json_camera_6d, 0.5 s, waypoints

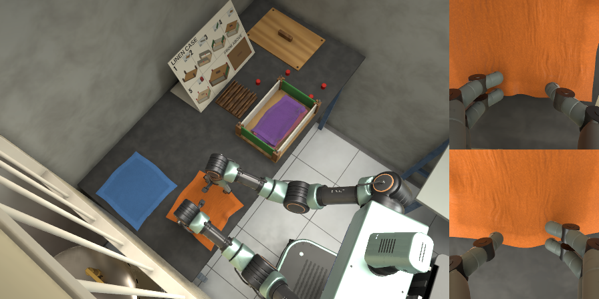R -27 153 1579, 1 40 92, -78 -57 26, 50, tips 0 -34 145, 12 33 147, -12 33 147. L -123 298 1521, 3 35 94, 79 57 -24, 50, tips 0 34 146, 12 -33 146, -12 -33 147. Base. Camera 2368, -2 -38 -93
{"right": {"position": [-0.027, 0.153, 1.579], "rotation": [-0.623, 0.718, -0.310, -0.782, -0.568, 0.256], "gripper": 0.050, "thumb": [0.000, -0.034, 0.145], "index": [0.012, 0.033, 0.147], "middle": [-0.012, 0.033, 0.147]}, "left": {"position": [-0.123, 0.298, 1.521], "rotation": [0.613, -0.744, 0.264, 0.789, 0.567, -0.237], "gripper": 0.050, "thumb": [0.000, 0.034, 0.146], "index": [0.012, -0.033, 0.146], "middle": [-0.012, -0.033, 0.147]}, "base": [0.000, 0.000, 0.000]}

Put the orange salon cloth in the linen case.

{"right": {"position": [-0.030, 0.152, 1.578], "rotation": [-0.620, 0.735, -0.274, -0.784, -0.574, 0.237], "gripper": 0.050, "thumb": [0.000, -0.034, 0.145], "index": [0.012, 0.033, 0.146], "middle": [-0.012, 0.033, 0.147]}, "left": {"position": [-0.130, 0.293, 1.522], "rotation": [0.615, -0.735, 0.284, 0.788, 0.571, -0.229], "gripper": 0.049, "thumb": [0.000, 0.034, 0.146], "index": [0.012, -0.033, 0.146], "middle": [-0.012, -0.033, 0.147]}, "base": [0.000, 0.000, 0.000]}
